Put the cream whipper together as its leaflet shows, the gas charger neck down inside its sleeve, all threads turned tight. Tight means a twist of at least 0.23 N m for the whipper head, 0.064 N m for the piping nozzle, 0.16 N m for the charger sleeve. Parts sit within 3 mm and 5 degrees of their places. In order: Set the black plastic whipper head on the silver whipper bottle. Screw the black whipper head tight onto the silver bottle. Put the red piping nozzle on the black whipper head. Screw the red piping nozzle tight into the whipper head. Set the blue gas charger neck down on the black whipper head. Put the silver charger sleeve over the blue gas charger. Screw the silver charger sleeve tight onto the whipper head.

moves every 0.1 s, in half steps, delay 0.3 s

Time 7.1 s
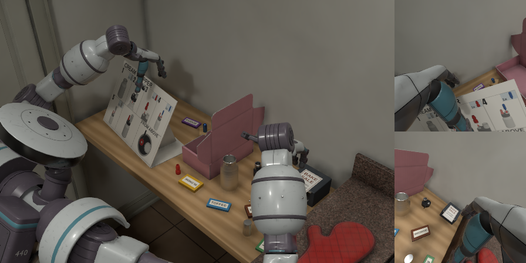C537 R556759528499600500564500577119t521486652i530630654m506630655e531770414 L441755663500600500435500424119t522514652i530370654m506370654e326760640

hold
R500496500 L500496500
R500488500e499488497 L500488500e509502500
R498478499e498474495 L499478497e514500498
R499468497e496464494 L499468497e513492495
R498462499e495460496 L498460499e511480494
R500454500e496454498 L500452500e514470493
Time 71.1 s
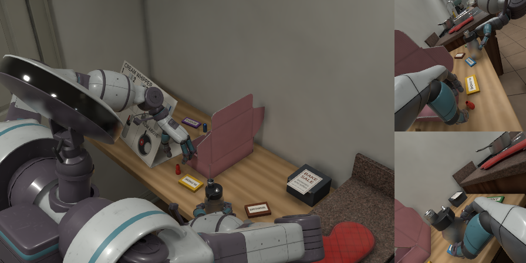C537 R500810541509538592599500490060t521516653i529596655m506596654e552739446 L467807605500600500411500545045t522476654i533410655m509410655e359698576

L500528500t500496499i500504500m500503499
L500514500t500498500i500501500m500501500
Lt500497500i500502500m500502500
Lt499500500i500499500m500499500
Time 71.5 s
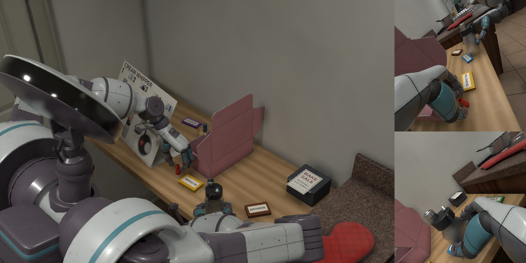C537 R500810542509538592599500490060t521516653i529596655m506596654e552739446 L467816604500600500410500544035t522471653i533415655m509415655e361702576

hold
Lt500499500i500502500m500502500
Lt500496500i500505500m500505500
Li500505500
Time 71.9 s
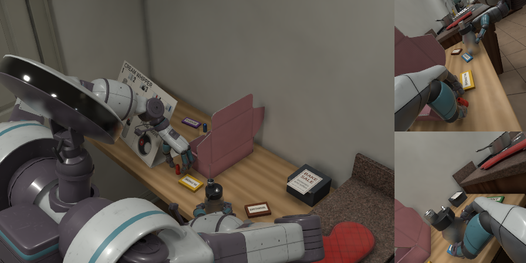C537 R500810541509538592599500490060t521516653i529596655m506596654e552739446 L467817604500600500410500544031t521468653i533416655m509417654e361703576

Rt504534493 Lt500496500i500506500m500505500
Lt500496500i500506500m500505500
Li500506500m500505500
Lt500496500i500506500m500505500
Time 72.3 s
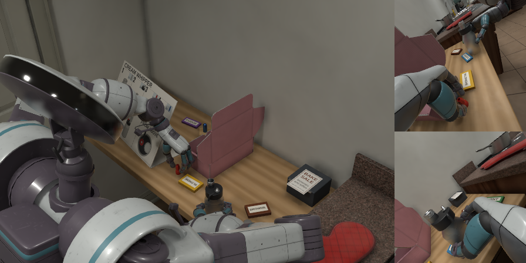C537 R500810542509538592599500490060t521516653i529596655m506596654e552739446 L467817604500600500410500544023t521464653i533421655m509421654e361703576

Lt500496500i500506500m500505500
Lt500496500i500506500m500505500
Lt500501500i500501499m500505500
Lt500496499i500503499m500501499
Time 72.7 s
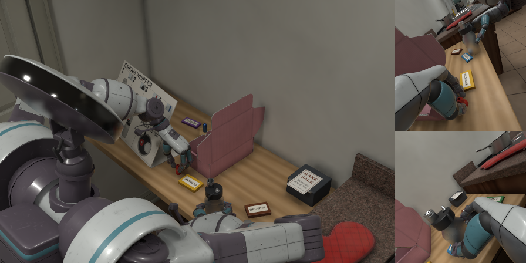C537 R500810541509538592599500490060t521516653i529596655m506596654e552739446 L467817604500600500410500544012t522460653i534428655m509427655e361703576

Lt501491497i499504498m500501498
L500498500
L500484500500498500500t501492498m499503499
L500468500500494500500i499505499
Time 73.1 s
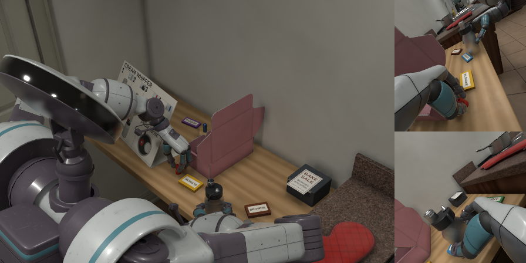C537 R500810541509538592599500490060t521516653i529596655m506596654e552739446 L467817604500600500410500544010t521461653i534430655m509430655e361703576

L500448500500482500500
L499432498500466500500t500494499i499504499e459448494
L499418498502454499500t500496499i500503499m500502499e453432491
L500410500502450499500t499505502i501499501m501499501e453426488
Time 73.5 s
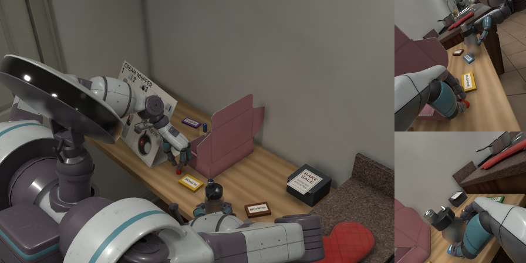C537 R501810542509538592599500490060t521516653i529596655m506596654e552739446 L467813604500600500409500541002t522455652i533433654m508432654e360701576

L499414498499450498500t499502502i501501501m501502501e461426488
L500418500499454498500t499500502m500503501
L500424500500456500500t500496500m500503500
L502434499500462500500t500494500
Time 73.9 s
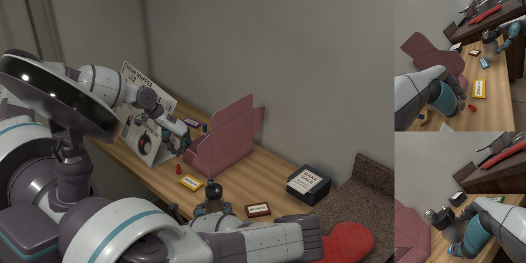C537 R500809542510538592599500490060t521516653i529596655m506596654e552739446 L467796604500600501400500510000t522454652i534434654m509432654e351689574

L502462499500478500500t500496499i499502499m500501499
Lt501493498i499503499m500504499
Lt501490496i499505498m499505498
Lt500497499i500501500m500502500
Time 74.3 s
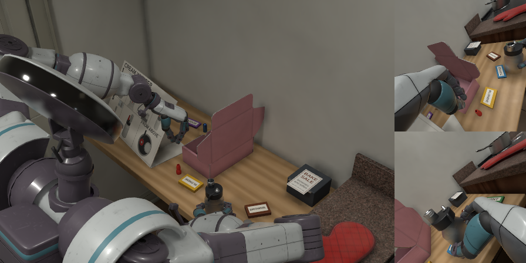C537 R500810542509538592599500490060t521516653i529596655m506596654e552739446 L467781604501600500402501481000t521451653i534436655m509435654e345675571

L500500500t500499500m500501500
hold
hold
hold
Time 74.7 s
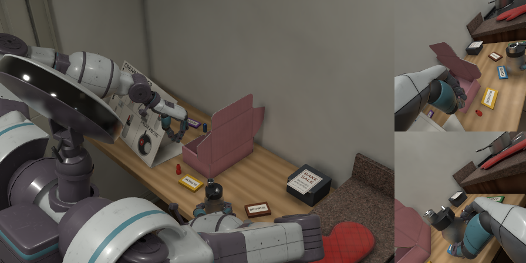C537 R500810542509538592599500490060t521516653i529596655m506596654e552739446 L467781604500600500402500480000t521449653i534436655m509436654e345674571

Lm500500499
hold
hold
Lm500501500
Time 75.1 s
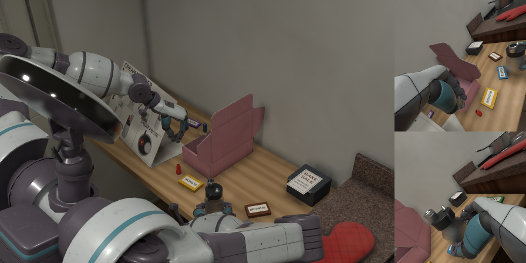C537 R500810541509538592599500490060t521516653i529596655m506596654e552739446 L467781604500600500402500480000t521450653i534437655m509437654e345674571

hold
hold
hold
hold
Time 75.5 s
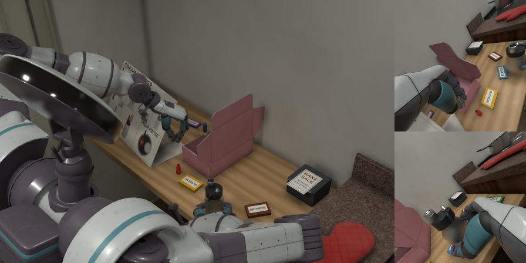C537 R500810542509538592599500490060t521516653i529596655m506596654e552739446 L467781604500600500402500480000t521450653i534436655m509436654e345674571

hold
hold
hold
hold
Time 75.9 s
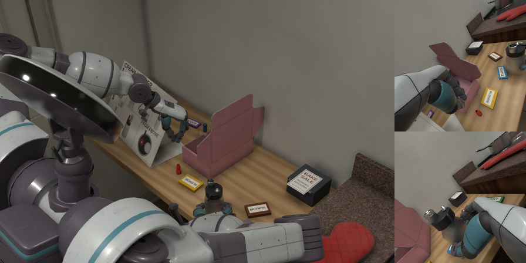C537 R500810542509538592599500490060t521516653i529596655m506596654e552739446 L467781604500600500402500480000t521450653i534436655m509436654e345674571

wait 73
L500514500500512500500t500499499i500500499e502522503
L500528500500526500500t500504500i500494501m500495500e501546504
L500546500498538501500t500511501i502486502m500488501
L501550502500544500500t500515500i499487499m500485500
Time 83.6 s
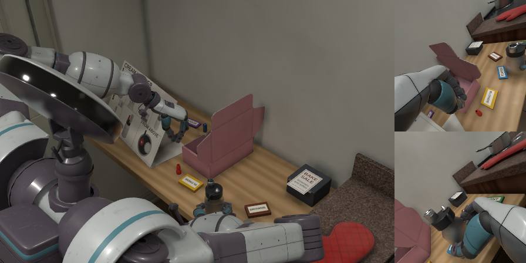C537 R500810542509538592599500490060t521516653i529596655m506596654e552739446 L467781604500600500402500481000t521450653i534436655m509436654e345674571

L501558502500550500500i499488499m500487500
L501560502500554500500
L503562501499552498500m500497500
L503564501499544498500e549546512
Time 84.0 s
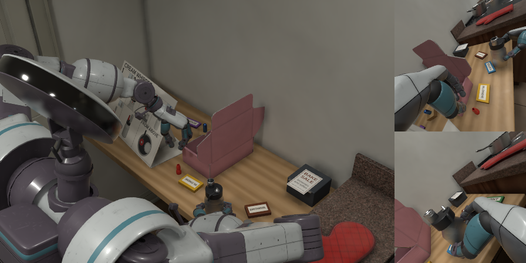C537 R500810542510538592599500490060t521516653i529596655m506596654e552739446 L467790604500600500400500509018t521462653i534424655m509423654e347684573

L500566500500528500500
L500566500
L500558500
L498548501
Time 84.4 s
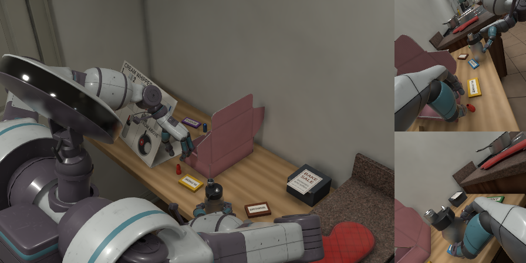C537 R500810542510538592599500490060t521516653i529596655m506596654e552739446 L467803604501600500409501542027t521465653i533418655m509418654e355695575

L500534500e516514502
L500526500
L502512499
L499508498
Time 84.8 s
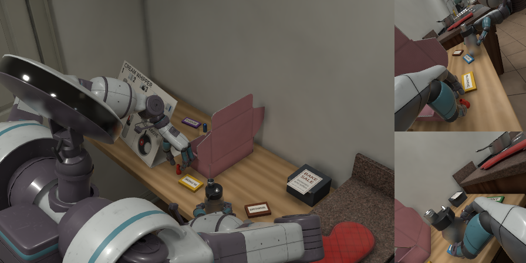C537 R500810542510538592599500490060t521516653i529596655m506596654e552739446 L467815604500600500410500544027t521465653i533418655m509418654e360702575

hold
hold
hold
hold
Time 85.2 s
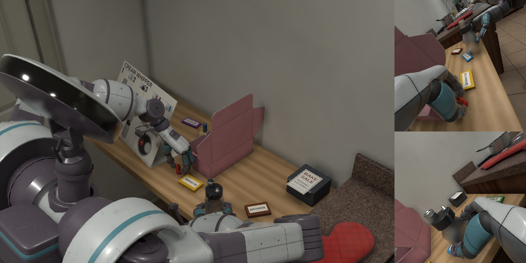C537 R500810542510538592599500490060t521516653i529596655m506596654e552739446 L467818604500600500410500543027t521465653i533418655m509418654e362703575

L500498500
L498498501
L498498501
hold
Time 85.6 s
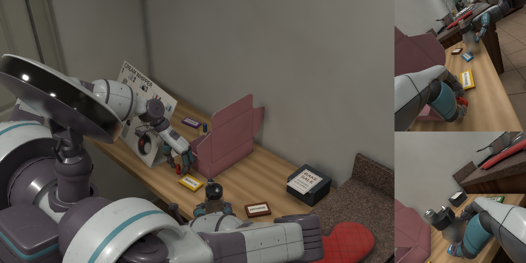C537 R500810542510538592599500490060t521516653i529596655m506596654e552739446 L467818604500600500410500543027t521465653i533418655m509418654e362703576

hold
Lt500497500i500503500m500503500
Lt500496500i500505500m500505500
Lt500496500i500505500m500505500
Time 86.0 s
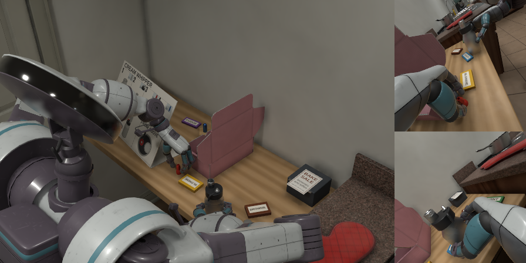C537 R500810542510538592599500490060t521516653i529596655m506596654e552739446 L467817605500600500410500543027t521465653i533418655m509418654e361703575

Lt500496500i500505500m500505500
Li500505500m500505500
Lt500497500i500505500m500505500
Lt500497500i500505500m500505500
